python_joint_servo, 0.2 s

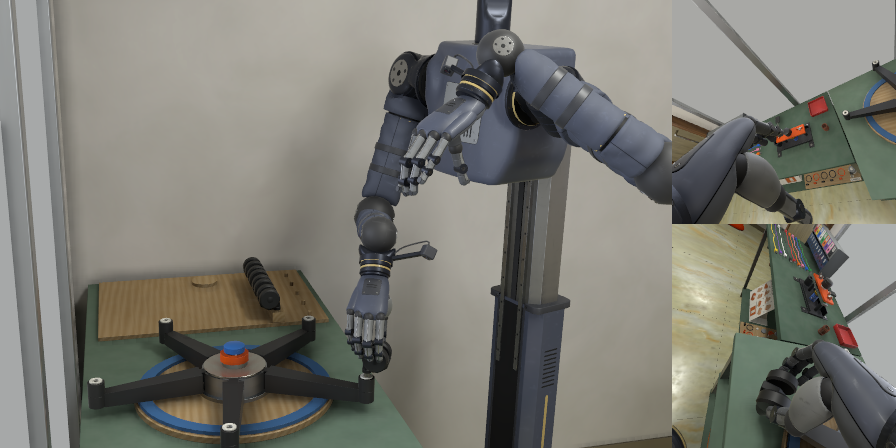R joints 16 4 -57 97 10 -67 15, 388 117 135, -5 2 -100, 70 71 -2, 43, tips 15 19 124, 21 77 126, 5 77 126, -13 77 121, -28 70 109. L joints 43 72 -13 130 71 -96 42, 440 330 509, 0 0 -100, -100 0 0, 96, tips 15 12 123, 21 -106 124, 4 -106 125, -13 -107 122, -28 -104 102. Torso joints 901. Base. Camera 1241 1353 796, -50 -82 -27, -86 52 2
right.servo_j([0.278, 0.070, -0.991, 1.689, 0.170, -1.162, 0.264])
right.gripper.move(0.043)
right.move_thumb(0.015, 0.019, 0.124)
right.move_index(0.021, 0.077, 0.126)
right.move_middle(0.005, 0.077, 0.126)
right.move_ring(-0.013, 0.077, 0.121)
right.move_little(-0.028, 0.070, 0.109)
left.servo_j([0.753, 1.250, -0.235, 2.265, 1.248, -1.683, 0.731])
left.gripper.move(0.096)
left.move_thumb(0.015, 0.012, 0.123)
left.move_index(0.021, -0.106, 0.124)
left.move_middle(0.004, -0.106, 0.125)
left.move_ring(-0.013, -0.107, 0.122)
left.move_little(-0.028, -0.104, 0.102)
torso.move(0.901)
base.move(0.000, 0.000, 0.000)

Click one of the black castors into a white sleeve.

right.servo_j([0.272, 0.070, -0.993, 1.662, 0.166, -1.131, 0.262])
right.gripper.move(0.028)
right.move_thumb(0.020, 0.072, 0.097)
right.move_index(0.020, 0.043, 0.115)
right.move_middle(0.005, 0.057, 0.120)
right.move_ring(-0.013, 0.069, 0.120)
right.move_little(-0.028, 0.071, 0.109)
left.servo_j([0.752, 1.250, -0.235, 2.263, 1.248, -1.681, 0.730])
